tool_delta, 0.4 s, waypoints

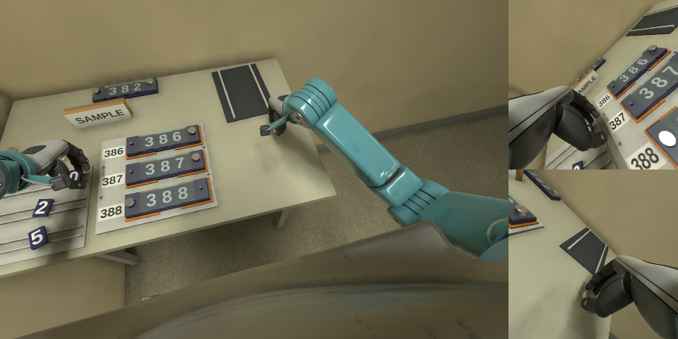R 61 506 403, 0 100 2, -24 -2 97, 15, tips 15 31 124, 21 61 125, 4 63 125. L -381 458 231, 0 100 0, 25 0 -97, 30, tips 15 -24 124, 21 -69 125, 4 -70 126. Base. Camera 556, 0 88 47, 100 0 0

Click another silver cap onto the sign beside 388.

R630432471500500500485t501506499i500496499m500498499 L500500500500500500499t500500500i500500500m500500500 B500500500
